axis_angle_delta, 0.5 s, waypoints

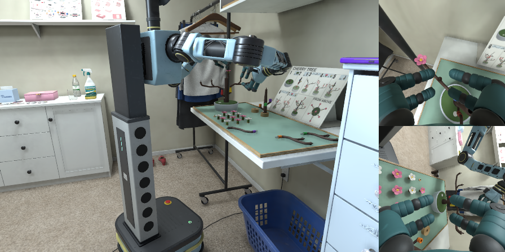R 400 -246 1032, -11 90 -42, 23 44 87, 24, tips 19 -20 109, 19 20 109, -19 21 109, -19 -21 109. L 607 63 1089, 72 -5 -69, -9 -100 -1, 21, tips 19 18 109, 19 -18 109, -19 -19 109, -19 18 109. Base. Camera -526 -1061 1168, 56 78 -29, 80 -59 -3

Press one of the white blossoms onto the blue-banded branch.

right position: 0.0 0.0 0.0; rotation: -0.71 -0.38 -0.59 0.1; gripper: 2.4; thumb: 0.0 0.0 0.0; index: 0.0 0.0 0.0; middle: 0.0 0.0 0.0; ring: 0.0 0.0 0.0
left position: -14.1 -13.8 -8.3; rotation: 0.03 0.01 -1.00 34.7; gripper: 2.1; thumb: 0.0 0.0 0.0; index: 0.0 0.0 0.0; middle: 0.0 0.0 0.0; ring: 0.0 0.1 0.0
base: 0.0 0.0 0.0
